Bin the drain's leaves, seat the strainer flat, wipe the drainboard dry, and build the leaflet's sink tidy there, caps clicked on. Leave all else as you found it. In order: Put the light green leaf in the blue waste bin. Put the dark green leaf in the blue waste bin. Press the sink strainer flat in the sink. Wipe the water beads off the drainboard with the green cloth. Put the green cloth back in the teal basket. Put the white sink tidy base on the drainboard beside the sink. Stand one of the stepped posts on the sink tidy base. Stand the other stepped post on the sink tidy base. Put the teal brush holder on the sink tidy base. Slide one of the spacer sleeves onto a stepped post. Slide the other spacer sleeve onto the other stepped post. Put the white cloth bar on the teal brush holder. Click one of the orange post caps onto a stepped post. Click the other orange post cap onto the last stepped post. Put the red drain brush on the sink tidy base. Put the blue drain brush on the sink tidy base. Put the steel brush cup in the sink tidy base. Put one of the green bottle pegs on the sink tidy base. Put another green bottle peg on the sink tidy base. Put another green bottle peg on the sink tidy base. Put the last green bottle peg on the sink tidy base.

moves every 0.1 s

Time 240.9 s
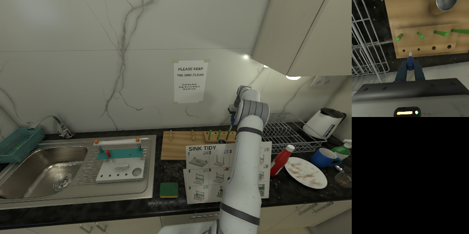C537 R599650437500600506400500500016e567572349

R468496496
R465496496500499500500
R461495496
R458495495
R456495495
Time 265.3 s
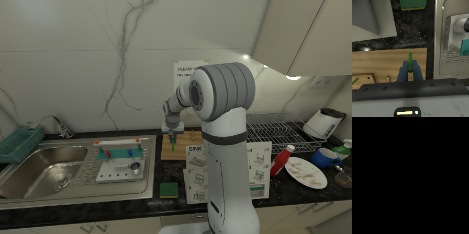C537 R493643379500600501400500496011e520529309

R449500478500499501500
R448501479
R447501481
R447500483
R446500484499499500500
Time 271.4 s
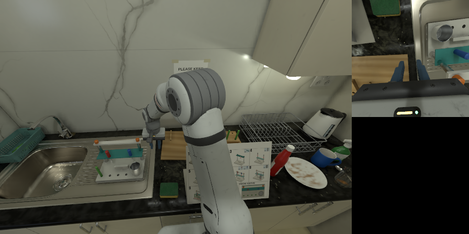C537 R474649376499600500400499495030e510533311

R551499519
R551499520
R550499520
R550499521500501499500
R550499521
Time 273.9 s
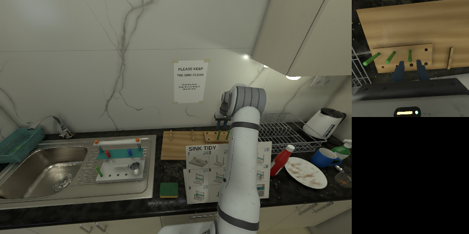C537 R575656423500600500400500499030e554555342

R501523499
R500523500
R499519499
R500514499
R500508500
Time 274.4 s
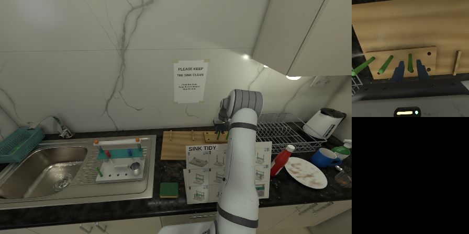C537 R576667422500600500400500499030e555560345

hold
hold
R500499499500500500470
hold
hold
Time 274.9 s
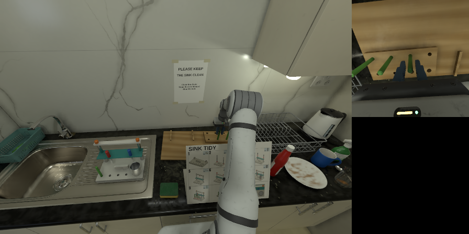C537 R576668422500600500400500499019e555560346

hold
hold
hold
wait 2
R500485500
R500468500
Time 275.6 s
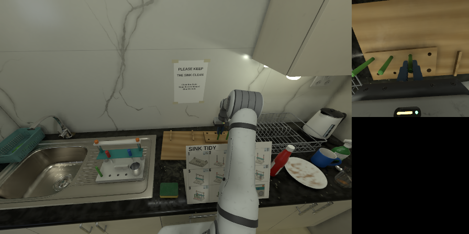C537 R576666422500600500400500499011e555559345

R498454498
R493451496
R480459489
R467470482500499500500
R457483477
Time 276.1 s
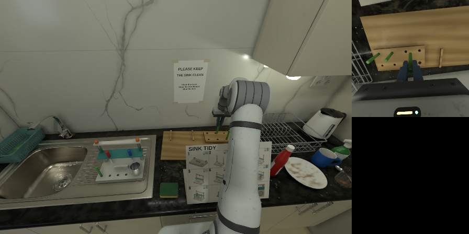C537 R568644418500600500400500499011e549547335

R453493475
R452499474
R452499474499499500500
R452499474
R452499475500499501500
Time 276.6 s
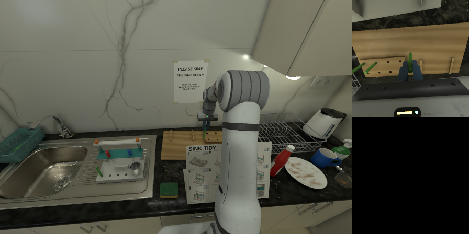C537 R542642404501600500400501498011e537536324

R452499475
R452498475
R451498476500499500500
R451499477
R451500477
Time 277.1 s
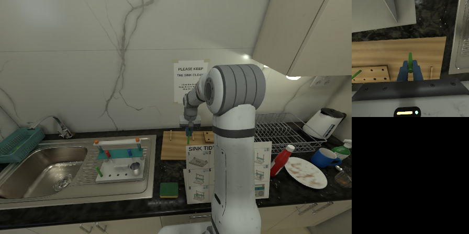C537 R516641391501600501400501496011e527531314

R450499478499499501500
R450498479
R450499480
R449499480
R449499481500499501500
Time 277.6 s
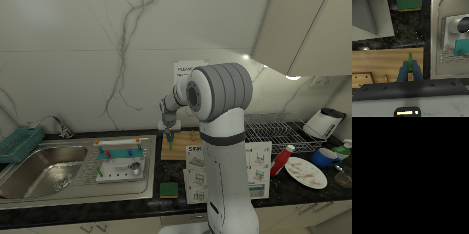C537 R489641379501600500400501496011e518529308

R449498482
R448498483500499500500
R448499484500499500500
R448499484
R448499485
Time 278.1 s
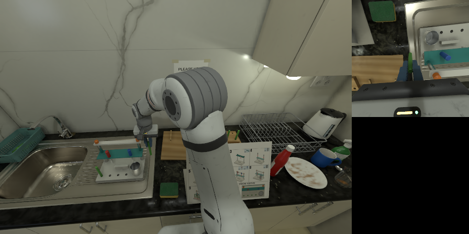C537 R461640370501600501400501494011e506531306

R448499485500499501500
R448499485
R447499486500499501500
R447499486
R448500485
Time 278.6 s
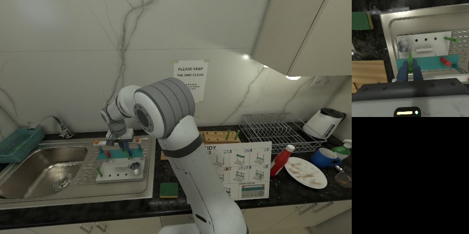C537 R433640362500600501400501492011e492537306

R449503485
R451510486500499501500
R458524488
R468535490
R478535492
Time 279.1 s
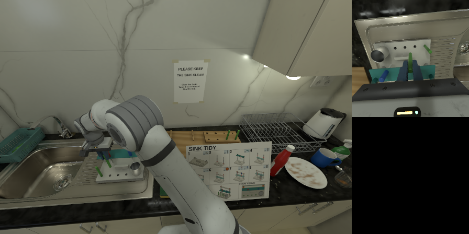C537 R409649355500600501400500492011e477548307

R487528495
R494516497
R499505499500500500500
hold
hold
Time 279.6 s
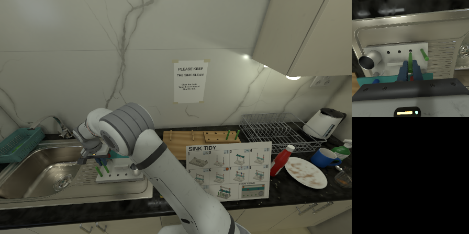C537 R405657353500600501400500492011e473552308

R500509500
R500517500
R500519500
R500515500
R501512499
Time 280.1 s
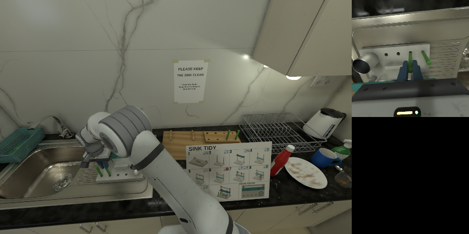C537 R405664353500600500400500492011e470555309

R501511500
R500513500
R500515500
R500510500
hold
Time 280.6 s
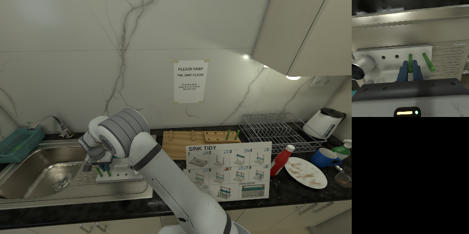C537 R405670353500600501400500492011e469558310

R501502500
hold
R501502500499500499512
R501501500
R500500500500500500500
hold
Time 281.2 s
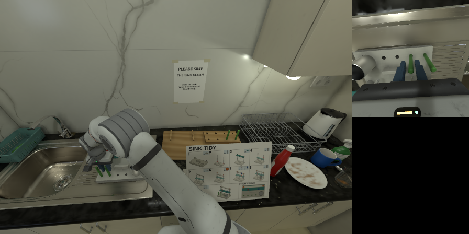C537 R406671353500600500400500491023e469558310

hold
hold
hold
hold
R500484500
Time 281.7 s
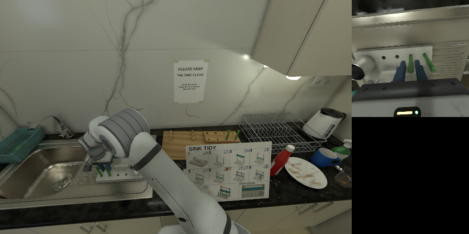C537 R406670353500600500400500491023e469558310

R500467500
R503454501
R509451503500500500507
R524460509
R539474514
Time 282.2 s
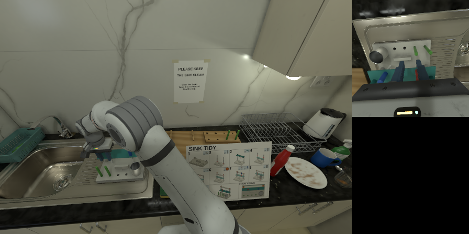C537 R413648356500600500400500491030e478547307

R548488517
R551498518500501499500
R552503519
R552503519500501500500
R553503519
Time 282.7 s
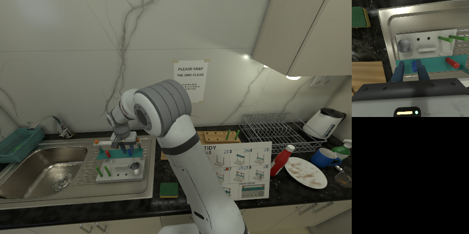C537 R440647366499600500400499493030e493538309

R553503519500501499500
R552502519
R552502519
R552502519
R552503519500501500500
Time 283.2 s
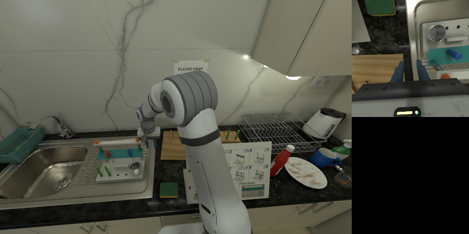C537 R468649376500600500400500494030e506534312

R552503519
R552503519501501499500
R553503519
R552502519500501499500
R552503519
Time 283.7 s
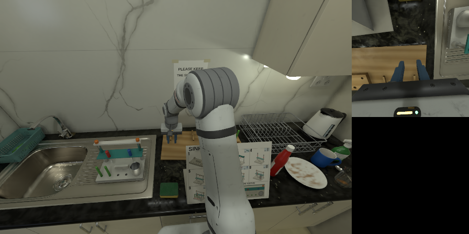C537 R496650387500600500400500495030e517534316

R552503519
R552502519500501500500
R552502519
R553503519
R552503519
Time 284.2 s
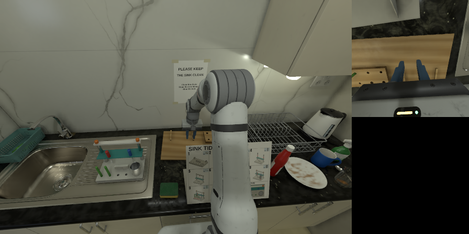C537 R525652397499600500400499496030e529536323

R552502519501501499500
R552502519
R552503519500501499500
R552503519
R553503519
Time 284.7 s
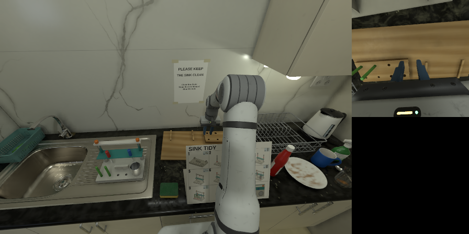C537 R553653408500600500400500498030e541542330

R553502519
R552502519501501500500
R552503519
R552503519500501499500
R550502518500501499500
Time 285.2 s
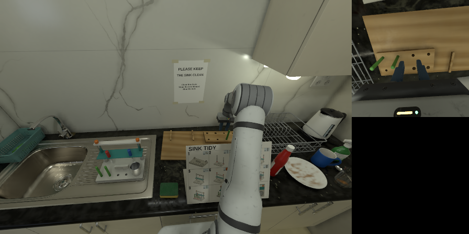C537 R581655419500600500400500499030e555552339

R541501515
R530500511
R516499506
hold
hold
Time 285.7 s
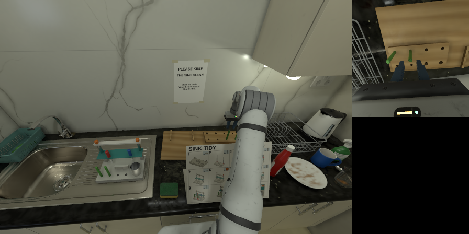C537 R592655423500600500400500499030e562559342

hold
R500509499
R500518499
R500523499
R500522499
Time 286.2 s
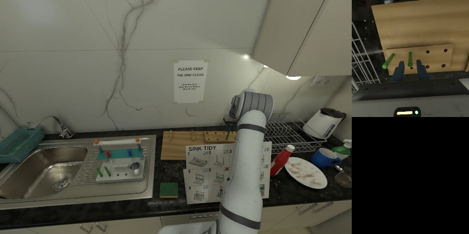C537 R592662422500600500400500499030e563561344

R500519500
R500515500
R500508500
hold
hold
R500500500500500500470
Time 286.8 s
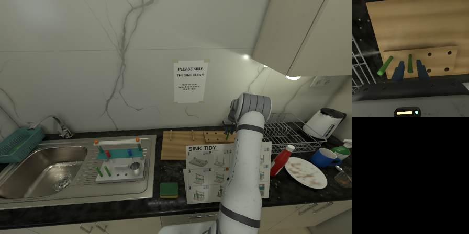C537 R592668422500600500400500499030e563564346

hold
hold
hold
hold
hold
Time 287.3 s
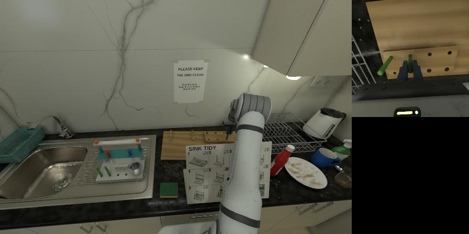C537 R592668422500600500400500499011e563564346

hold
hold
R500484500
R500468499
R498454498
R493451496
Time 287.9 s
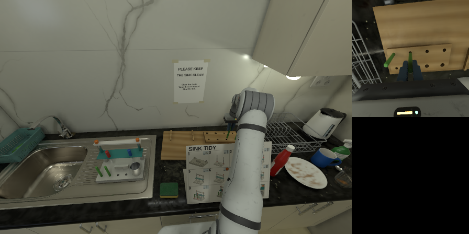C537 R592656422500600500400500499011e562558342

R479458490
R465471482
R456485477500499500500
R453495476
R452500476
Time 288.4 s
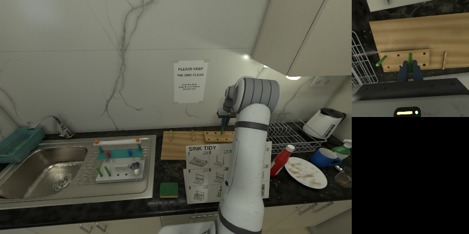C537 R573643413501600501400501499011e551544331

R451501475
R451501474500499501500
R452500475
R452500476
R451500476499499500500
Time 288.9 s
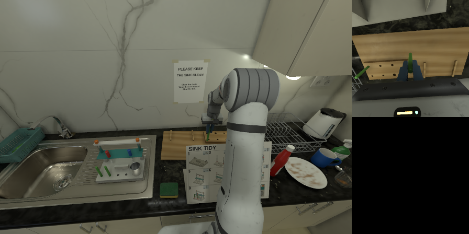C537 R547643399500600501400500498011e540534320

R450501476
R450501477
R451500478500499501500
R451500479
R450500479
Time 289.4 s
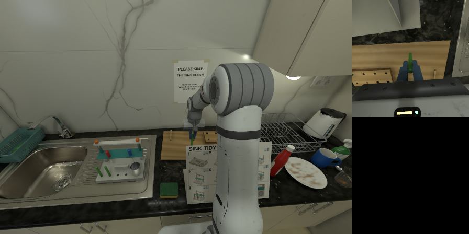C537 R521644387501600501400501496011e529530312

R449500480
R449501481500499500500
R449501482
R448500483500499501500
R448500483
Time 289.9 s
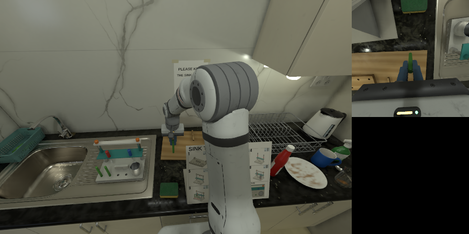C537 R493644376501600501400501495011e519528307

R448500483
R448501484
R448501485500499501500
R448501486
R447500487
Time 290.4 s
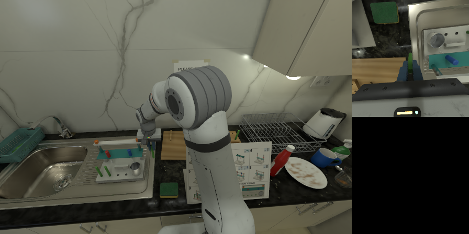C537 R465644368500600501400501494011e508530305

R447500487499499500500
R447500486
R447501486500499501500
R448502486
R449505486
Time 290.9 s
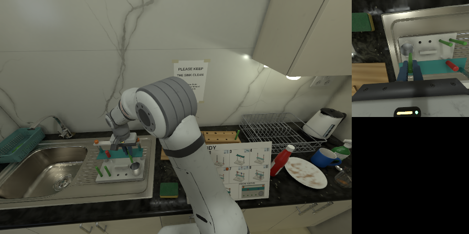C537 R436645360501600501400501493011e493536305

R453515487
R459524488
R470527490
R482524493
R492515497
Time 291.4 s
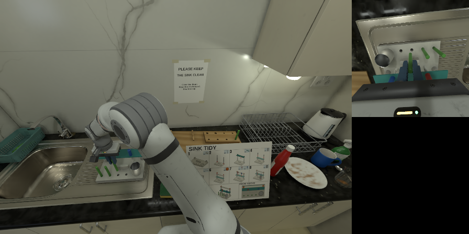C537 R418656354500600501400501493011e480546307

hold
R500500500500499500500
R501499500
R501499500500500500500
R500501500
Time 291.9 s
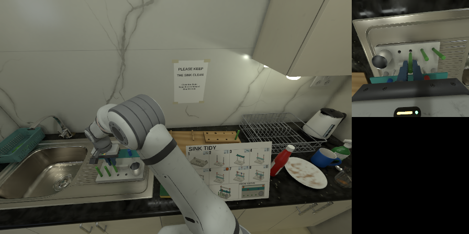C537 R417657354500600501400500492011e479546307

R500509500
R500517500
R500518500
R500515499499500500500
R500512499
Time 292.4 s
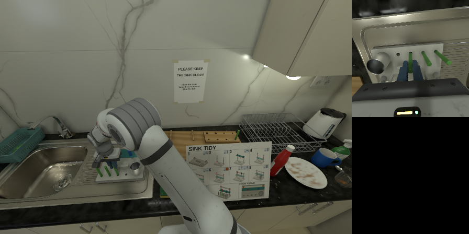C537 R417665354500600500400500492011e476549309

R500511500
R500512500
R501514500
R500510500
hold
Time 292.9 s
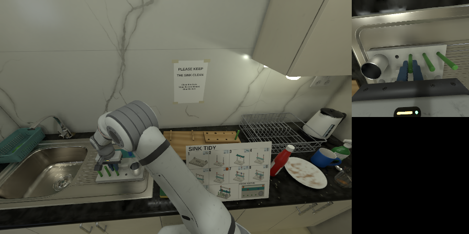C537 R417670354500600500400500492011e474552311

hold
R500502500500500499512
R500501500
R500501500500500500500
hold
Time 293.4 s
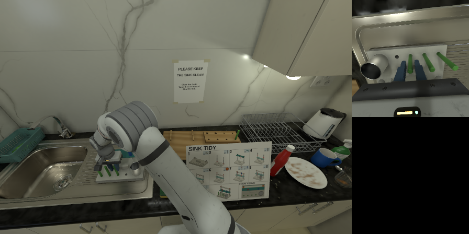C537 R417671354501600500400501492023e474552311

hold
hold
hold
hold
hold
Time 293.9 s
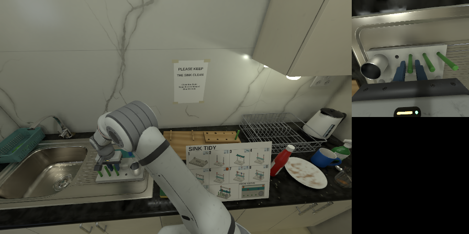C537 R417670354501600500400501492023e474552311

R501484499
R502468500500500500507
R509456503
R518456506
R533469512
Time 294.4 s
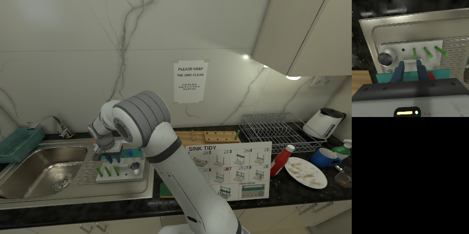C537 R422652356500600500400500492030e482544307

R546485516500501500500
R552495518
R553498519
R553499519
R554499519500501499500
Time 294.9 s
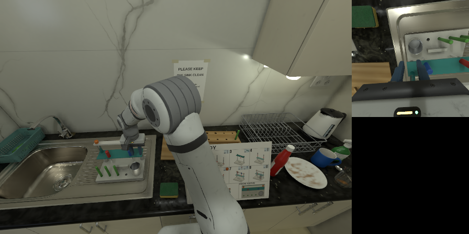C537 R450650366500600500400500493030e497536309

R554499518
R553499518
R553499518
R553499519500501500500
R553499519
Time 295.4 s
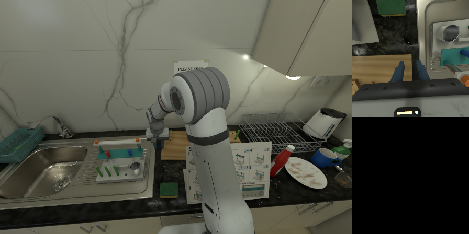C537 R479649376499600500400499495030e511532311

R553498519
R553499518500501499500
R553499519
R553499519
R553499519
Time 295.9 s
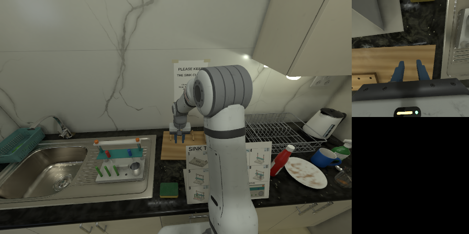C537 R507649386500600500400500495030e523532315

R553499518501501499500
R553499518
R553499519
R553499519
R553499519500501499500
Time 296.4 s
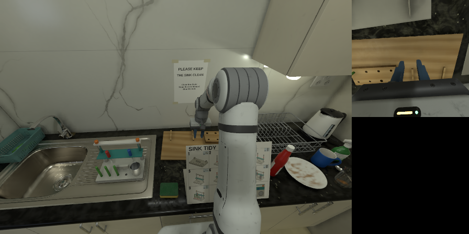C537 R536648397500600500400500496030e534534320

R553499519
R553499519500501500500
R553499519
R553499518
R553499518500501499500
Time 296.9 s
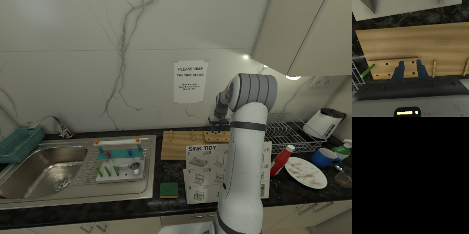C537 R565648407499600500400499498030e547540328

R553499519
R553499519
R553499518
R553500518
R552505518501501499500
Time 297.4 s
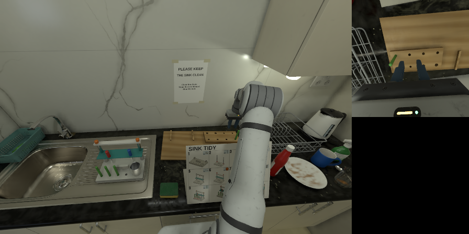C537 R593648417500600500400500499030e561551337

R549511517
R538516513
R525518509500500500500
R511511505
R503504501
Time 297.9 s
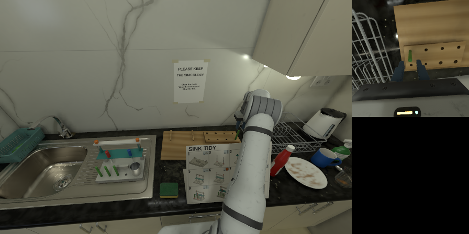C537 R608655423500600500400500499030e570565343

hold
hold
R500508500
R500517499
R500522499
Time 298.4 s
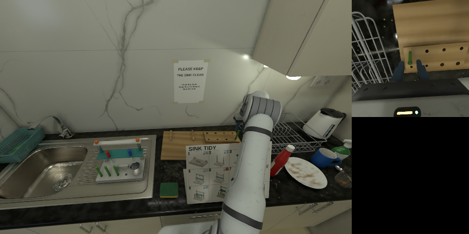C537 R608660422500600500400500499030e571566344

R501522499
R500520499
R500515499
R500507500
hold
